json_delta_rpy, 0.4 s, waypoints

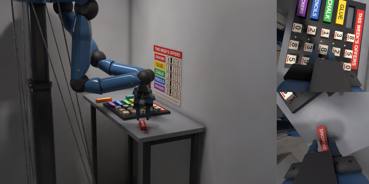R 338 -303 57, 7 20 -98, 94 -34 0, 39. L 421 -79 55, 0 51 -86, 100 0 0, 29. Base. Camera -472 -1948 663, 42 87 -25, 90 -43 1

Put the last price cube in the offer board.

{"right": {"position": {"x": -0.7, "y": 0.2, "z": -16.4}, "rotation": {"roll": 0.0, "pitch": 0.0, "yaw": 0.5}}, "left": {"position": {"x": -1.5, "y": -1.2, "z": -10.4}, "rotation": {"roll": 0.0, "pitch": 0.0, "yaw": -0.1}, "grip": 0.26}, "base": {"forward": -0.1, "left": 0.0, "turn_left": 0.0}}
